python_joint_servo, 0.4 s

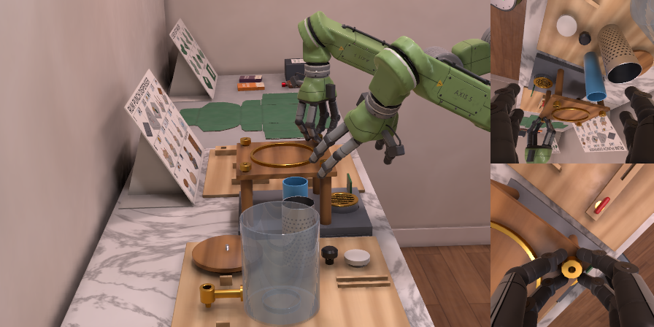R joints -14 29 33 54 68 -157 -147, 605 -65 174, 0 0 -100, -65 -76 0, 11, tips 18 -13 147, 18 14 147, -18 14 147, -18 -13 147. L joints 29 -20 91 48 93 -142 -103, 513 274 242, 33 -47 -82, 82 57 0, 126, tips 18 74 146, 18 -74 147, -18 -74 147, -18 74 146. Torso joints 830. Base. Camera 483 1518 697, 18 -92 -35, -98 -17 -4
right.servo_j([-0.245, 0.515, 0.574, 0.944, 1.194, -2.747, -2.565])
right.gripper.move(0.011)
right.move_thumb(0.018, -0.013, 0.147)
right.move_index(0.018, 0.014, 0.147)
right.move_middle(-0.018, 0.014, 0.147)
right.move_ring(-0.018, -0.013, 0.147)
left.servo_j([0.507, -0.355, 1.583, 0.840, 1.616, -2.475, -1.804])
left.gripper.move(0.126)
left.move_thumb(0.018, 0.074, 0.146)
left.move_index(0.018, -0.074, 0.147)
left.move_middle(-0.018, -0.074, 0.147)
left.move_ring(-0.018, 0.074, 0.146)
torso.move(0.830)
base.move(0.000, 0.000, 0.000)

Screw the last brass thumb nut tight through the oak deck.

right.servo_j([-0.246, 0.500, 0.618, 0.901, 1.164, -2.714, -2.570])
right.gripper.move(0.000)
right.move_thumb(0.018, -0.005, 0.147)
right.move_index(0.018, 0.006, 0.147)
right.move_middle(-0.018, 0.006, 0.147)
right.move_ring(-0.018, -0.006, 0.147)
left.move_thumb(0.018, 0.073, 0.147)
